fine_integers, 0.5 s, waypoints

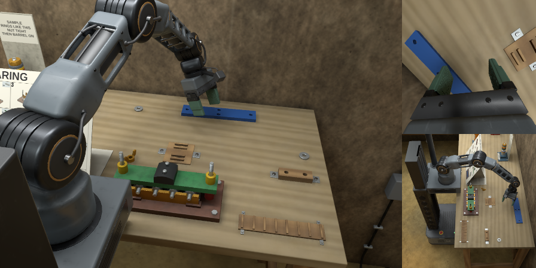R 576 -223 933, -20 -36 -91, -88 47 1, 74. Base. Camera -349 -308 1522, 80 9 -60, 13 -99 3
57629,-22271,93331,14271,-23604,3011,7430,0,0,0

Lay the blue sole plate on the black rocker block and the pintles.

66035,-26515,90881,20575,-20113,3628,7430,-8,0,4
